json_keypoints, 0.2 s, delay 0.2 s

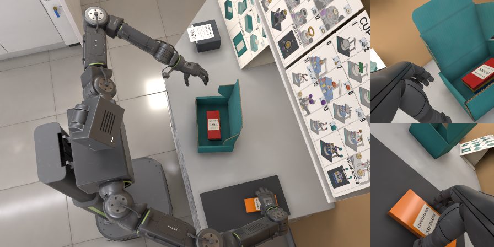R 589 -273 22, 0 0 -100, 9 100 0, 67, tips 12 -1 105, 18 79 106, 3 79 105, -11 79 102, -23 80 90. L 452 263 132, 17 -32 -93, -93 27 -26, 67, tips 13 0 105, 17 -79 105, 4 -79 105, -11 -79 102, -23 -79 90. Base. Camera 256 -417 1534, 7 34 -94, 97 -23 -1
{"right": {"points": [588.5, -273.2, 141.6, 584.9, -316.5, 21.6, 592.3, -229.8, 21.6], "thumb": [12.4, -0.5, 104.6], "index": [17.5, 79.0, 105.5], "middle": [3.3, 79.1, 105.4], "ring": [-10.7, 79.5, 102.0], "little": [-22.9, 79.8, 89.7]}, "left": {"points": [431.6, 301.0, 243.8, 411.6, 275.0, 120.5, 491.8, 251.3, 142.9], "thumb": [12.7, 0.4, 104.8], "index": [17.4, -78.8, 105.3], "middle": [3.6, -78.6, 105.2], "ring": [-10.7, -79.4, 102.0], "little": [-23.1, -79.2, 90.1]}, "base": [0.0, 0.0, 0.000]}

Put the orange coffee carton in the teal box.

{"right": {"points": [587.6, -273.1, 139.4, 584.5, -313.2, 19.5, 591.3, -233.3, 19.4], "thumb": [12.4, 4.5, 104.6], "index": [17.5, 74.0, 105.5], "middle": [3.2, 73.1, 105.3], "ring": [-10.7, 73.5, 102.0], "little": [-22.9, 68.8, 91.7]}, "left": {"points": [431.4, 301.2, 243.8, 411.5, 275.1, 120.5, 491.6, 251.4, 143.0], "thumb": [12.8, 0.3, 104.9], "index": [17.4, -78.8, 105.2], "middle": [3.6, -78.8, 105.2], "ring": [-10.6, -79.6, 102.0], "little": [-23.2, -80.3, 90.1]}, "base": [0.0, 0.2, 0.000]}
